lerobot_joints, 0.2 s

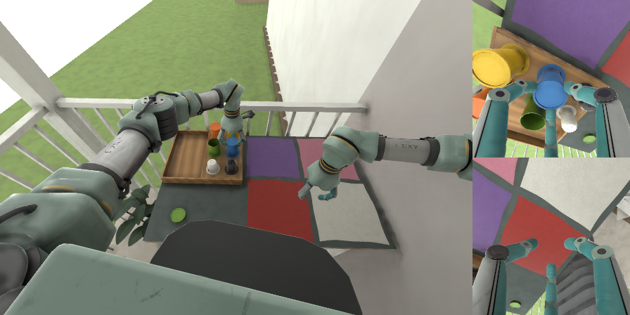R joints 87 40 -109 114 -126 86 43, 430 -181 149, 0 0 -100, -99 -15 0, 49, tips 0 -33 147, 28 16 146, -28 17 146. L joints 78 14 -93 48 -123 93 -105, 634 141 123, 0 0 -100, -39 -92 0, 49, tips 0 31 145, 29 -17 146, -29 -17 146. Torso joints 454. Base. Head 12 52. Camera 97 15 704, 61 12 -79, 20 -98 0
{"right_j1.pos": 87.4, "right_j2.pos": 40.0, "right_j3.pos": -108.9, "right_j4.pos": 114.4, "right_j5.pos": -125.7, "right_j6.pos": 85.8, "right_j7.pos": 42.7, "right_grip.pos": 35, "right_thumb_x.pos": 0.0, "right_thumb_y.pos": -32.5, "right_thumb_z.pos": 146.6, "right_index_x.pos": 28.3, "right_index_y.pos": 16.3, "right_index_z.pos": 146.3, "right_middle_x.pos": -28.4, "right_middle_y.pos": 16.6, "right_middle_z.pos": 146.3, "left_j1.pos": 77.7, "left_j2.pos": 13.7, "left_j3.pos": -92.6, "left_j4.pos": 48.3, "left_j5.pos": -123.2, "left_j6.pos": 92.9, "left_j7.pos": -105.4, "left_grip.pos": 35, "left_thumb_x.pos": 0.0, "left_thumb_y.pos": 31.1, "left_thumb_z.pos": 145.4, "left_index_x.pos": 28.7, "left_index_y.pos": -17.1, "left_index_z.pos": 145.8, "left_middle_x.pos": -28.9, "left_middle_y.pos": -17.2, "left_middle_z.pos": 145.8, "t1.pos": 453.8, "forward.pos": 0.0, "left.pos": 0.0, "turn_left.pos": 0.0, "pan.pos": 11.5, "tilt.pos": 51.6}

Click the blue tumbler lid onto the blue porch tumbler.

{"right_j1.pos": 87.4, "right_j2.pos": 40.0, "right_j3.pos": -108.9, "right_j4.pos": 114.5, "right_j5.pos": -125.8, "right_j6.pos": 85.8, "right_j7.pos": 42.8, "right_grip.pos": 35, "right_thumb_x.pos": 0.0, "right_thumb_y.pos": -32.7, "right_thumb_z.pos": 146.7, "right_index_x.pos": 28.6, "right_index_y.pos": 16.6, "right_index_z.pos": 146.4, "right_middle_x.pos": -28.7, "right_middle_y.pos": 16.9, "right_middle_z.pos": 146.4, "left_j1.pos": 78.0, "left_j2.pos": 14.2, "left_j3.pos": -92.7, "left_j4.pos": 49.3, "left_j5.pos": -123.2, "left_j6.pos": 93.2, "left_j7.pos": -105.1, "left_grip.pos": 24, "left_thumb_x.pos": 0.0, "left_thumb_y.pos": 10.2, "left_thumb_z.pos": 137.0, "left_index_x.pos": -1.3, "left_index_y.pos": 0.2, "left_index_z.pos": 130.8, "left_middle_x.pos": -0.6, "left_middle_y.pos": -1.1, "left_middle_z.pos": 132.1, "t1.pos": 453.7, "forward.pos": 0.0, "left.pos": 0.0, "turn_left.pos": 0.0, "pan.pos": 11.6, "tilt.pos": 51.6}
